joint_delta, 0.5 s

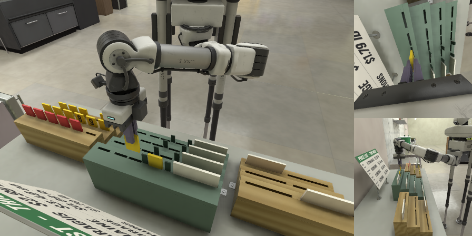R joints -29 105 77 90 74 102 43, 737 -168 244, -1 0 -100, -95 31 1, 5. Torso joints 649. Base. Camera 1110 -39 623, -77 -3 -64, -5 100 1

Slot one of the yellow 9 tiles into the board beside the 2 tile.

R493479520520520478497495 B500500500
